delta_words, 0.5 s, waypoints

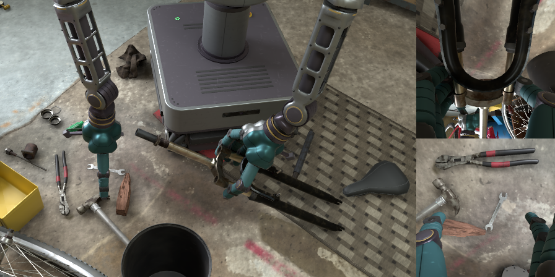R -290 1324 974, -11 99 -4, -21 2 98, 202, tips 0 -120 232, 37 164 207, 0 117 234, -37 164 207. L 152 1187 864, -46 89 1, -4 -1 -100, 116, tips 0 77 232, 37 -66 234, 0 -67 234, -37 -74 234. Camera 1402, 5 76 65, 100 -7 0

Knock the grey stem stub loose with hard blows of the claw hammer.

R left 4 down 47 tipnear 1t500500500i500500500m500500500r500500500 L right 1 up 5 tipaway 0 close 15t500480500i500508500m500509500r500511500
